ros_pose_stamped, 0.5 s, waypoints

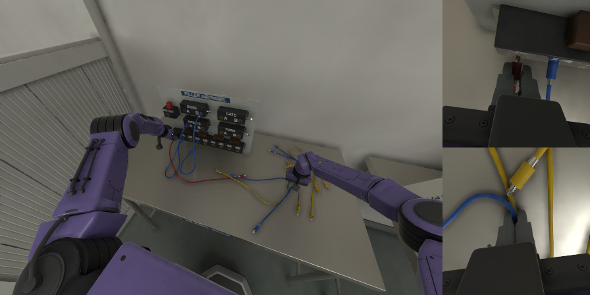R 604 -174 12, 4 0 -100, -4 -100 0, 5. L 665 538 70, 54 1 -84, 2 -100 0, 13. Base. Head 20 46. Camera 123 27 691, 66 24 -72, 34 -94 0
right_pose: {position: {x: 0.6042, y: -0.1741, z: 0.0125}, orientation: {x: -1.000, y: 0.018, z: -0.018, w: 0.001}}
right_gripper: {position: 0.0055}
left_pose: {position: {x: 0.6653, y: 0.5378, z: 0.0699}, orientation: {x: -0.960, y: -0.012, z: -0.279, w: 0.003}}
left_gripper: {position: 0.0126}
base: {forward: 0.0000, left: 0.0000, turn_left: 0.000}
head: {pan: 0.348, tilt: 0.801}

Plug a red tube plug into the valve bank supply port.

right_pose: {position: {x: 0.6055, y: -0.1753, z: 0.0095}, orientation: {x: -1.000, y: 0.018, z: -0.018, w: 0.000}}
right_gripper: {position: 0.0002}
left_pose: {position: {x: 0.6903, y: 0.5383, z: 0.0690}, orientation: {x: -0.959, y: -0.014, z: -0.283, w: 0.005}}
left_gripper: {position: 0.0000}
base: {forward: -0.0001, left: 0.0000, turn_left: 0.001}
head: {pan: 0.346, tilt: 0.802}
